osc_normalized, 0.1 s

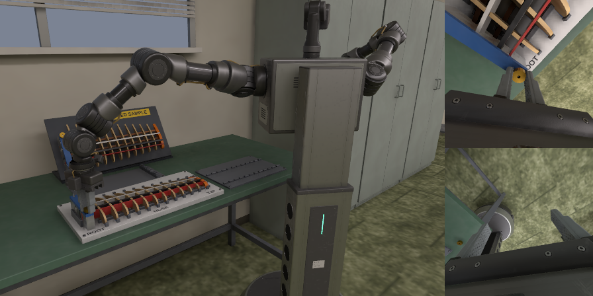R 492 -386 1029, 0 0 -100, 13 -99 0, 110. L -217 791 909, -1 0 -100, -56 -83 0, 22. Base. Camera -1174 512 1383, 95 -14 -29, -14 -99 0

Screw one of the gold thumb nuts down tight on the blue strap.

[0.000, 0.000, 0.000, 0.000, 0.000, 0.000, -1.00, 0.000, 0.000, 0.000, -0.001, 0.000, 0.004, 0.33, 0.000, 0.000, 0.000]
